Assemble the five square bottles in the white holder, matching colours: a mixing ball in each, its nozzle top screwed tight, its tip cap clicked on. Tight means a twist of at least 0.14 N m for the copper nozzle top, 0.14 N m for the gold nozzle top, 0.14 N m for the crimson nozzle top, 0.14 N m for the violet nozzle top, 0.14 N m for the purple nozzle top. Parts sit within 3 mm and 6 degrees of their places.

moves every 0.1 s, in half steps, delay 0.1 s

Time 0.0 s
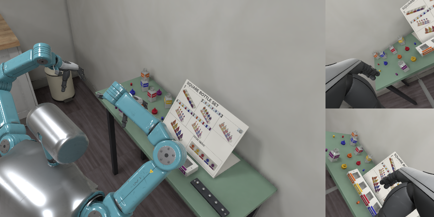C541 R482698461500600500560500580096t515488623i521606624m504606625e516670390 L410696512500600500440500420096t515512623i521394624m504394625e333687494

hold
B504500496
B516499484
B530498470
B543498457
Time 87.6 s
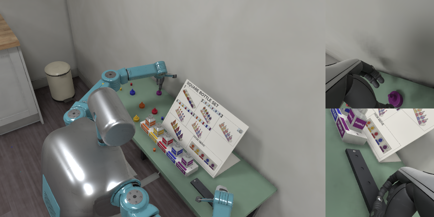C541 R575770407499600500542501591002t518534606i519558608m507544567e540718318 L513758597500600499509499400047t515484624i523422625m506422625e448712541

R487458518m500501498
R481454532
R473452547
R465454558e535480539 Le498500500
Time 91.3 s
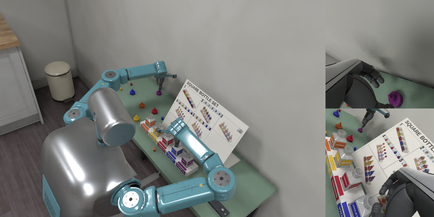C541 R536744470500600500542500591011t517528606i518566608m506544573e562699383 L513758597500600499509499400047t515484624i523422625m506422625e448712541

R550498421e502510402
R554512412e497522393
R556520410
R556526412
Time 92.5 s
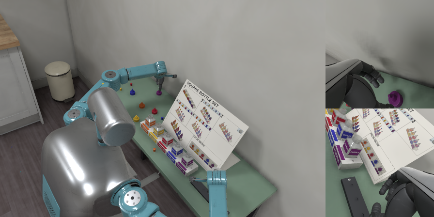C541 R569756417500600500542500591011t517528606i518566608m506544574e546715323 L513758597500600499509499400047t515484624i523422625m506422625e448712541

R545530428
R533524444
R524516462
R513508482
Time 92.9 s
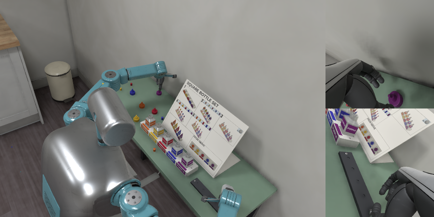C541 R579762401500600501542500591011t517528606i518566608m506544574e537717315 L513758597500600499509499400047t515484624i523422625m506422625e448712541

hold
R500500500
hold
R500502500
R500512500
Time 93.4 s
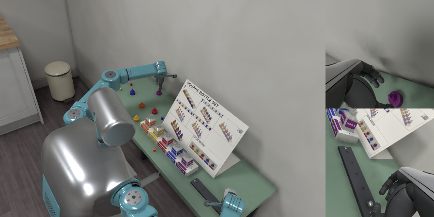C541 R581763399500600500542500591011t517528606i518566608m506544574e536717314 L513758597500600499509499400047t515484624i523422625m506422625e448712541

R500524500
R500530500500498498500
R500532500
R500526502500500500500
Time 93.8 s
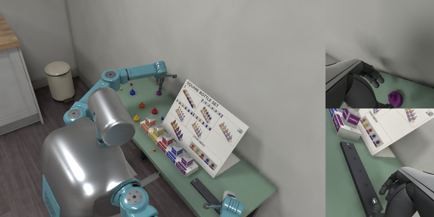C541 R581768399501600500541500591011t517528606i518566608m506544574e536718314 L513758597500600499509499400047t515484624i523422625m506422625e448712541

R500518502
R500510500
hold
hold
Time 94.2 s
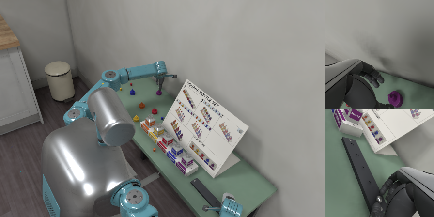C541 R581772399500600500541500591011t517528606i518566608m506544574e536718315 L513758597500600499509499400047t515484624i523422625m506422625e448712541

hold
Rt500505500i500494499
R500502500
hold
Ri500495500
hold
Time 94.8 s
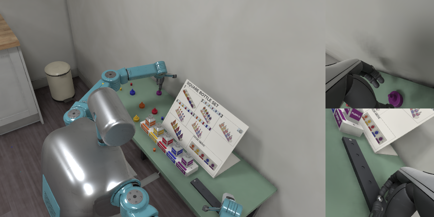C541 R581772399500600500541500591004t517533606i518561607m506544574e536718314 L513758597500600499509499400047t515484624i523422625m506422625e448712541

Rt500502500i500501500
Rt500499499i500499499
Rt501501499i501497498m500500497
hold
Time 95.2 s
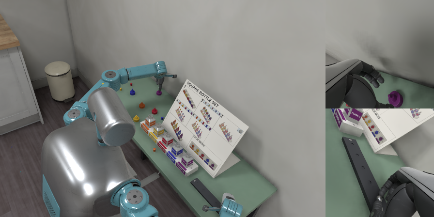C541 R581772399500600500541500591003t517533606i518560608m506544574e536718314 L513758597500600499509499400047t515484624i523422625m506422625e448712541

Rt500502499i500497499m500500497
Rt500503499i500497499m500500497
R500498500m500500497
R500492500m500500497
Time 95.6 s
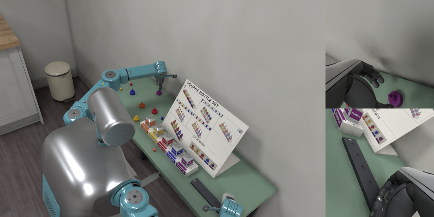C541 R581772399500600500541500591002t518534606i518558607m506544570e536718314 L513758597500600499509499400047t515484624i523422625m506422625e448712541

R500484500i500496499m500500497
R498474502m500500497
R497466505
R492458513
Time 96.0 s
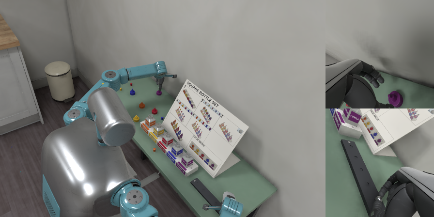C541 R581769399500600500541500591002t518534606i518558608m506544566e536718314 L513758597500600499509499400047t515484624i523422625m506422625e448712541

R486456523
R480454536
R471454547
R463456561
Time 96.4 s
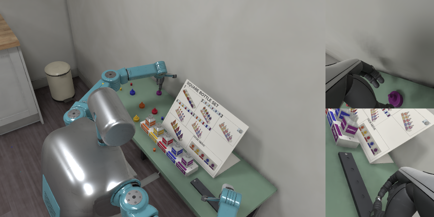C541 R578760404500600500541500591002t518534606i518558608m506544565e539717316 L513758597500600499509499400047t515484624i523422625m506422625e448712541

R459456570e544482543
R456460576e547476551
R451464581e549470563
R449470583
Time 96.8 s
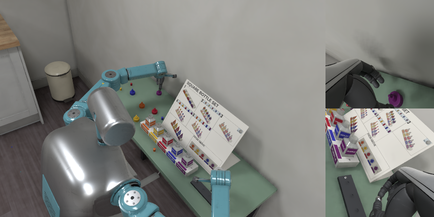C541 R569750418500600500541500591002t518534606i518558608m506544565e547713325 L513757597500600499509500400047t515484624i523422625m506422625e448711541

R449472585
R447476586
R447482586
R451490581e527470591
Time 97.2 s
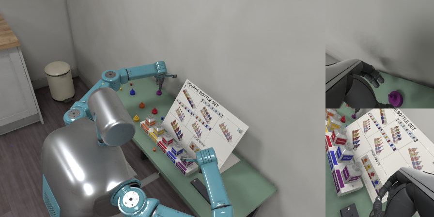C541 R558744436500600500541500591002t518534606i518558608m506544565e557707342 L513758597500600499509500400047t515484624i523422625m506422625e448712541

R456496576e520472584
R461508561
R471522545
R486526525
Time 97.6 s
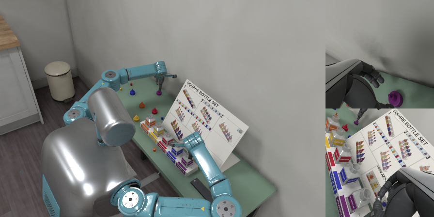C541 R548744452500600499541500591002t518534606i518558608m506544565e562702361 L513758597500600499509499400047t515484624i523422625m506422625e448712541

R495524509
R498514500
R500506500
hold
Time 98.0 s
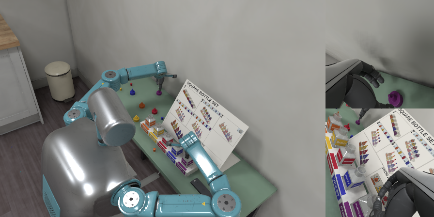C541 R546748456500600500541500591002t518534606i518558608m506544565e563704365 L513758597500600499509499400047t515484624i523422625m506422625e448712541

R500500500
L500502500
L502518500
L502534500
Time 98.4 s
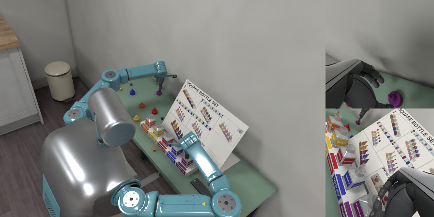C541 R546748456500600500541500591002t518534606i518558608m506544565e563704365 L513758597500600499509499400047t515484624i523422625m506422625e448712541

L502544500502498500500
L500544500
L498538500
L500526500
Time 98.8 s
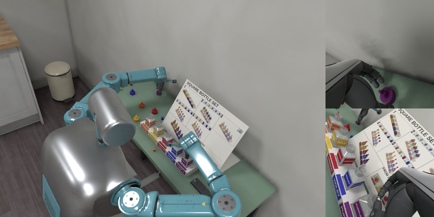C541 R546748456500600500541500591002t518534606i518558608m506544565e563704365 L513767597500600500510500401047t515484624i523422625m506422625e448716541

L500514500
hold
hold
R500502500t500502499i501497499m500501500 L500500500t500497500i500502500m500502500
Rt500501500i500499500m500501500 L500502500t500492500i500508500m500508500
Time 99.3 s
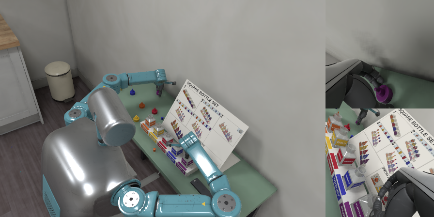C541 R546748456500600500541500591002t518534606i518558608m506544565e563704365 L513770597500600500510500401047t515484624i523422625m506422625e448718541

R500502500t500499500i500501500m500499500 Lt500488500i500511500m500511500
Rt500498500m500499500 Lt500489500i500511500m500511500
Ri500502499 Lt500498500i500501500m500501500
Rt500497500i500502500 Lt501490497i500503499m500504498
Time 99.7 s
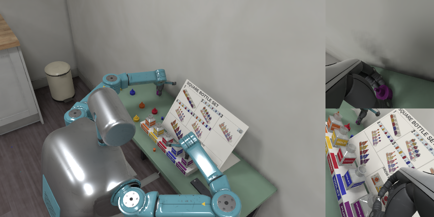C541 R546749456500600500541500591004t518532606i518559608m506543565e563704365 L513770597500600500510500401028t515475625i524432625m506432625e448718541

Rt500495501i499506500m500500502 Lt502479493i499508497m500508496
Rt500497500m500500505 L500498500t502474491i498512496m500512495
Rm500500506 L498486498t502477492
R500498500m500500506 L495474493t502476492i498514497m499514496
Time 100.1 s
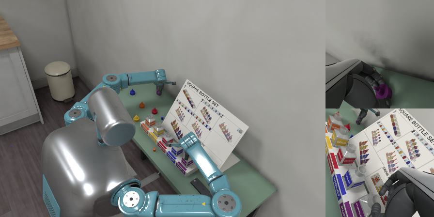C541 R546749456500600500541500591011t518528607i517565608m506543568e563704365 L513769597500600500510500401025t515472623i524432625m506432624e448718541

R500486498m500500504 L490462475500502500500
R501474496500502500500m500500503 L485456456500506500500
R509464482 L485454434498506500500t502475491e460470513
R517460467500504500500 L490454414498506500500
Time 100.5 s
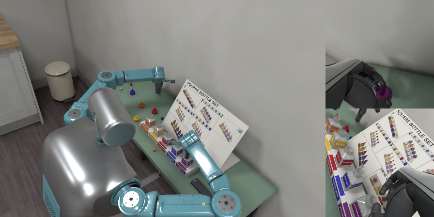C541 R547745455500600500542500591011t518528606i517566608m506543574e563703364 L510761590500600501507501400025t515473624i523433625m505433625e443714543

R529466442500504500500 L496458399498506502500
R536476425500504500500 L499464395498506502500
R543484414498506500500 L502468392498508500500
R544490412498506500500e467516408 L506472392498508500500e500494498
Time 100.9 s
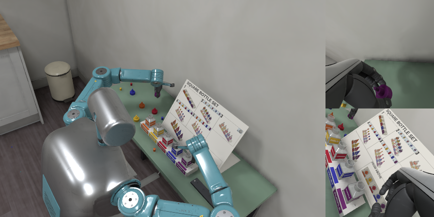C541 R553739442500600500545500590011t518528606i517566608m506543574e560703352 L510753569500600500503500400024t515472624i523433625m505433625e437709545

R544494410500506500500e461516409 L511476393498506502500e521482492
R544496410500506500500 L514478390498506502500e532468487
R546498409498506500500 L516478390498508502500e535450480
R544496412498506500500 L516478390498508500500e540434471
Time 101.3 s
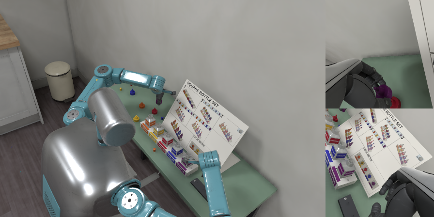C541 R563737422500600500549500587011t518528606i517566608m506543574e552707332 L512747546500600500497500400024t515472624i523433625m505433625e440706543

R539494419 L519480392500506500500e547430464
R535494427500504500500 L521482393500506502500e547426454
R527494445500504500500 L523484393498506502500e549424443
R518494463498504500500 L523484393498506500500e553438439
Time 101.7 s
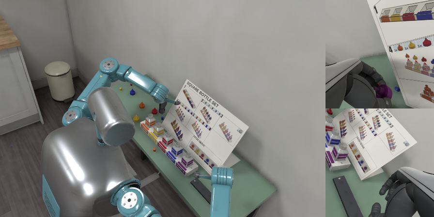C541 R571736406500600500551500586011t518528606i517566608m506543574e542712320 L516743523500600501492501400024t515472624i523433625m505433625e450691535

R509496482 L527484394498508500500e552448435
R503498495 L527486396498508500500e553456430
L529488396500506500500e556474432
L533488395500506500500e556486432
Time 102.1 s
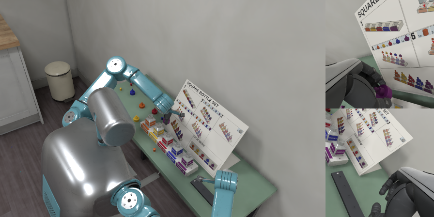C541 R572735402500600500552501585011t518528606i517566608m506543574e540713317 L522740500500600500487500401024t515472624i523433625m505433625e461679521

L535490395498508500500e555492428
L538490396498508500500t501476492m501513495e552496424
L540494398500508500500e555512426
L544498399500508498500e560536431
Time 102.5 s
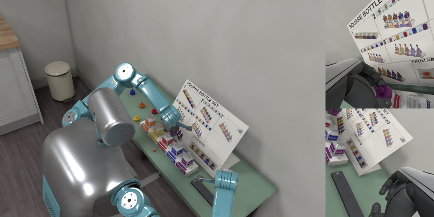C541 R572735402500600499552501585011t518528606i517566608m506543574e540713318 L529738478499600500482500402025t515473624i524433625m506433625e473677506

L549502407500508498500e553538428
L551506417500506500500t502477492i498512496m499512495
L548512437500506500500
L544518460t502478493i498511496
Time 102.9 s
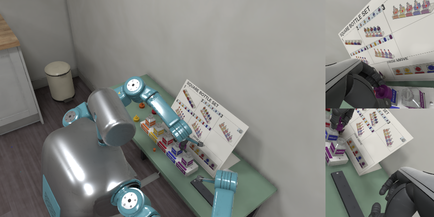C541 R573736402500600499552501585011t518528606i517566608m506543574e540714318 L540739459499600501477500403025t514473624i524433625m506433625e484683489

L530522485498504498500
L516522497t503476492
L507514503t503475492i499512497m500512495
hold
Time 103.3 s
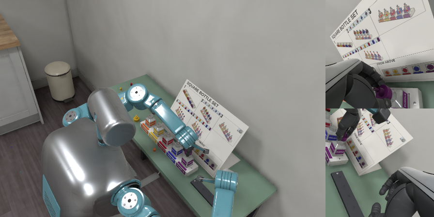C541 R572735402500600499552501585011t518528606i517566608m506543574e540714318 L545743456499600500475500403025t515473624i523433625m506433625e488688482

Lt503475491
Li498512496
hold
Rt500498504i500504505m500500504
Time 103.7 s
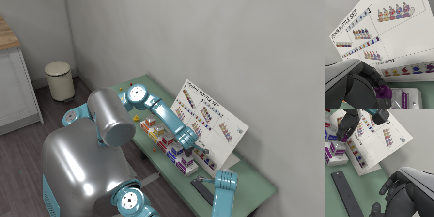C541 R572735402500600499552501585011t518528606i517566608m506543574e540714318 L545743456500600500475500403024t515473624i524433625m506433625e488688483

Rt500487514i500516515m499505523
Rt500474518i502529517m498529544
Rt499467512i505531509m499552543
Rt499474503i506521501m500554525
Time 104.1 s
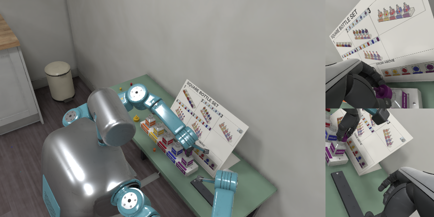C541 R572736402500600499552501585051t518509624i518591626m504558611e540714318 L545743456500600500475500403024t515473624i524433625m506433625e488688483

Rt498487498i505510498m502536506
Rt498494498m502516500
hold
hold
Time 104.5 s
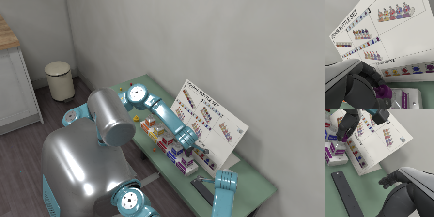C541 R572736402500600499552501585096t516489623i524603625m506605626e540714318 L545743456500600500475500403024t515473624i524433625m506433625e488688483

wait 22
Lt503476492i498513496m500513494
hold
hold
hold
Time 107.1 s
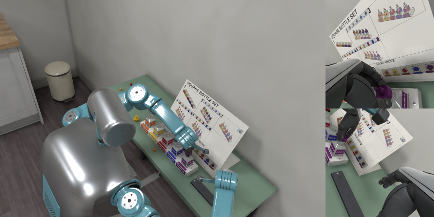C541 R572736402500600499552501585096t515488623i524604625m507606626e540714318 L545743456500600500475500403025t515473624i524433625m506433624e488688483

hold
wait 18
Rt500510502i500495501m500495500
Rt500516502i500489501m500490500 L502502502
Rt500516501i500490500m500489500 L502506502e506512501
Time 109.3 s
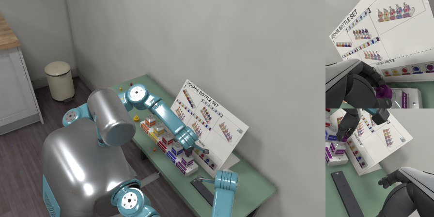C541 R572736402500600499552501585093t515493624i524600626m506603626e540714318 L545743456500600500475500403025t516473624i524433625m506433624e488688483

Rt500511500i500494499m500489500 L502508500e505518507
Rt500510500i500493499m500488500 L500510500t501475492m500512495e505514505
Rt500513500i500490500m500488500 L500510500e504510501
Rt500513500i500490500m500488500 L500510500
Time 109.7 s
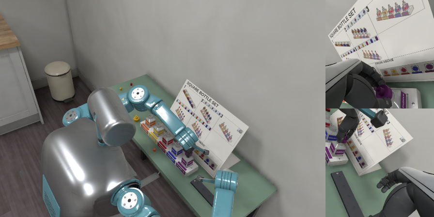C541 R572735402500600499552501585063t515510625i524588626m506588626e540713318 L546745456500600500475500403025t515473624i524433625m506433624e489691483

Rt500510500i500489500m500488500 L500510500
Rt500509500i500489500m500488500 L500508500
Rt500507500i500488500m500489500 L500504500
Rt500504499i500496499m500497499
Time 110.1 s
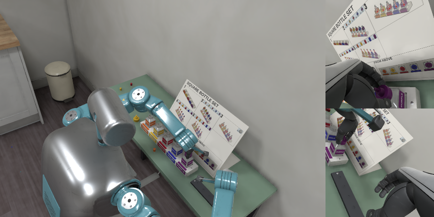C541 R572735402500600499552501585035t515523625i524574626m506572626e540713318 L546747456500600500475500403025t514473624i523434625m506433624e489692484

Rt500500499i500497500m500498500
Rt500503499i500497499m500497499
Rt500499500i500499500m500499500 L500500500502510500500t503474491i498513496m500513495
Rt500503500i500497500m500498500 L500502500502530500500
Rt501512497i499493499m500494498 L500502500500556500500
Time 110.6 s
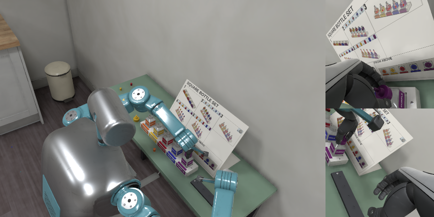C541 R573736402500600499552501585026t515526624i524568625m506567625e540713318 L546747456500600500472500404025t514473624i523434625m506433624e489692484

Rt500500501i500499500m500499500e500500498 L500502500498580500500e480508578
Rt500497501 L500502502498594500500
L500502502500598500500
L500502500500600500500t503473490
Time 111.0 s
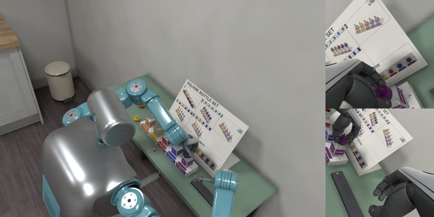C541 R572735402500600500552500585022t515529624i523566625m506566625e540713318 L546747456500600500427500432025t515473624i523434625m506433624e485693498

L500502500500600500500e462524579
R500500500 L500502500498600500500
L500502500498600502500
L500502500498600500500
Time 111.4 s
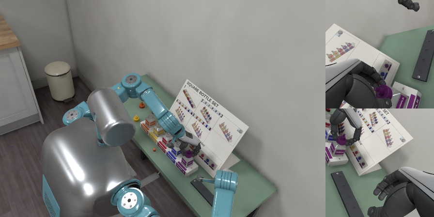C541 R572735402500600500552501585025t515527624i524567625m506566625e540713318 L546747456500600501400500498025t515473624i523433625m506433624e478697515

L500502500498596500500
L500502502500596500500
L500502500500598500500e518542487
L502502500500600500500
